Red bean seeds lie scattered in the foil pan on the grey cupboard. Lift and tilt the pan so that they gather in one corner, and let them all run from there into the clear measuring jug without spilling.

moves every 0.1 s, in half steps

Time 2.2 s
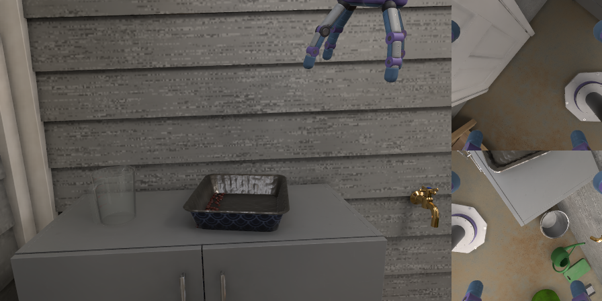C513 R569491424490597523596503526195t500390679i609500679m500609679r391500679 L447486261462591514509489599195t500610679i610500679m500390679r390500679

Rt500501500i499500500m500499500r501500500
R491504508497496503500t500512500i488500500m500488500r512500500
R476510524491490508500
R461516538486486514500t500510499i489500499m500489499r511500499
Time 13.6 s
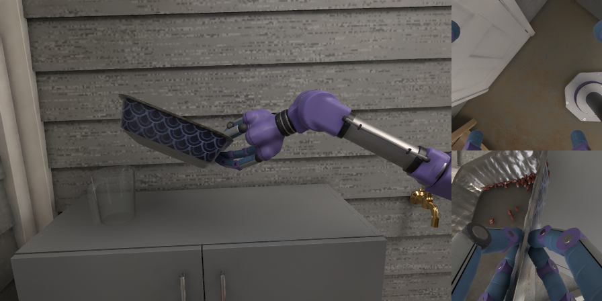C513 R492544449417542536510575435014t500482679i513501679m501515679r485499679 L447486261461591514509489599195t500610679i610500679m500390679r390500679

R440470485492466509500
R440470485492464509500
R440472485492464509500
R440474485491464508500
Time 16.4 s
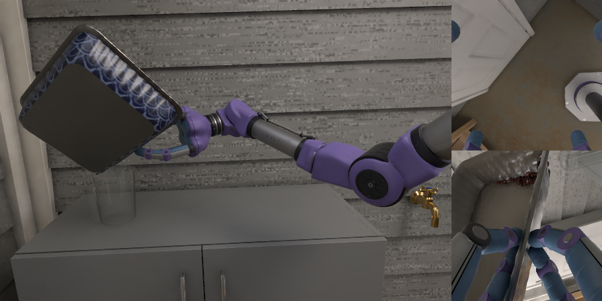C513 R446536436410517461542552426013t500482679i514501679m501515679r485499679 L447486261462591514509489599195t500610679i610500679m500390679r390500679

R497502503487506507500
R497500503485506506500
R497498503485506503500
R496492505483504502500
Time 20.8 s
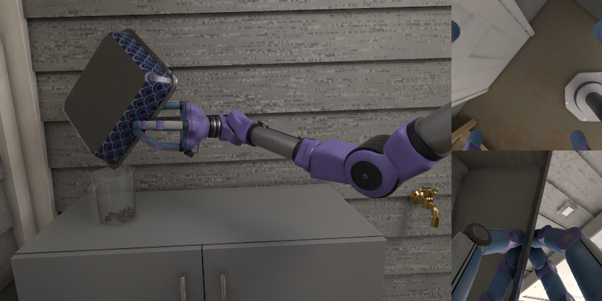C513 R442525450404490472529484406011t500483678i514501679m500514678r485499680 L447486261462591514509489599195t500610679i610500679m500390679r390500679

hold
hold
hold
hold
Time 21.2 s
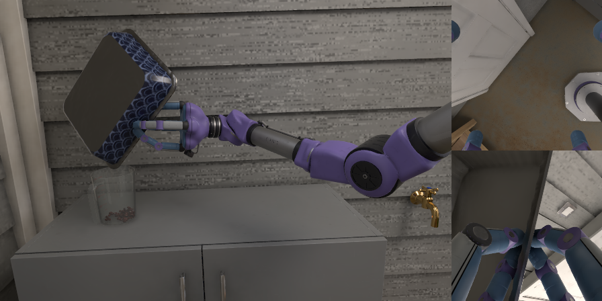C513 R442525450404490472529484406011t500483678i514501679m500514678r485499680 L447486261462591514509489599195t500610679i610500679m500390679r390500679

hold
hold
hold
hold
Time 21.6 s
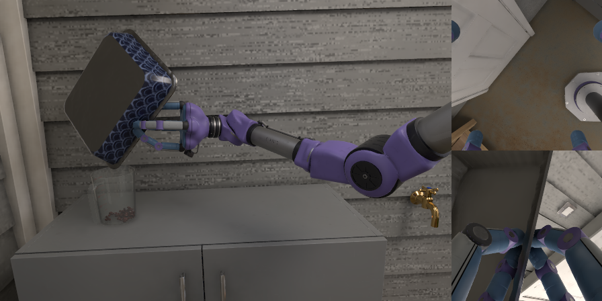C513 R442525450404490472529484406011t500483678i514501679m500514678r485499680 L447486261462591514509489599195t500610679i610500679m500390679r390500679

hold
hold
hold
hold
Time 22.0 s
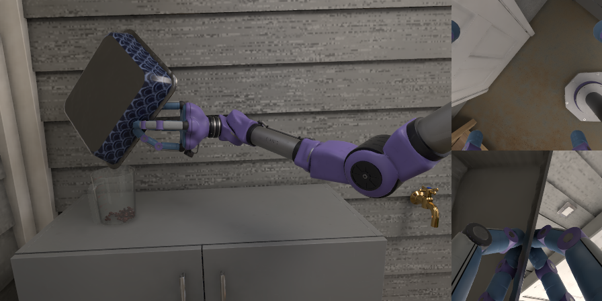C513 R442525450404490472529484406011t500483678i514501679m500514678r485499680 L447486261462591514509489599195t500610679i610500679m500390679r390500679

hold
hold
hold
hold
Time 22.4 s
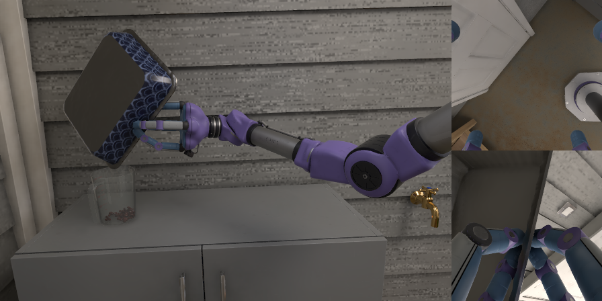C513 R442525450404490472529484406011t500483678i514501679m500514678r485499680 L447486261462591514509489599195t500610679i610500679m500390679r390500679

hold
hold
hold
hold
